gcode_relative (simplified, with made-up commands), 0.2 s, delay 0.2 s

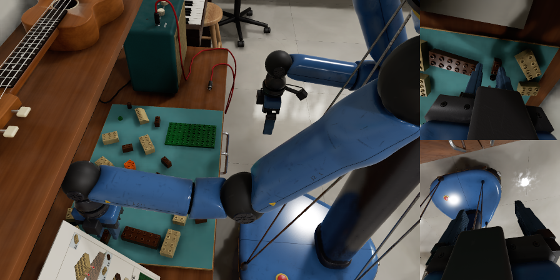R 191 -216 736, 0 0 -100, 0 -100 0, 94. L 600 224 754, -1 0 -100, 100 -5 -1, 30. Base. Camera 331 558 1510, 4 -65 -76, -100 -8 1

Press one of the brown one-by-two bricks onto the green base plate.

G4 P0
